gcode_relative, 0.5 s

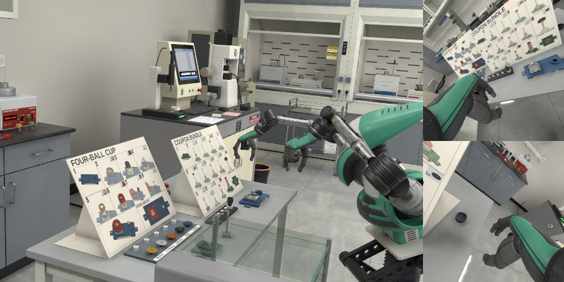R 539 -483 105, 0 1 -100, 84 -54 0, 53, tips 15 13 125, 24 81 126, 6 80 125, -10 40 67, -21 39 60. L 468 44 202, 1 0 -100, -99 16 -1, 16, tips 15 -24 125, 16 -67 126, 6 -44 74, -10 -40 66, -21 -39 59. Base. Camera 968 1603 612, -13 -97 -20, -99 11 7

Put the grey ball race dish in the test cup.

T1 G91 G1 X80.4 Y39.2 Z-27.7 A-0.3 B0.2 C17.3 S52.3
T2 G91 G1 X-4.9 Y30.8 Z-23.2 A0.4 B-0.1 C-2.2 S7.3
T2 M100 (thumb) -0.4 1.7 -0.5
T2 M100 (index) -0.8 0.0 0.0
T2 M100 (middle) 0.1 0.3 0.0
T2 M100 (ring) 0.2 -0.6 0.4
T2 M100 (little) -0.5 0.0 0.6
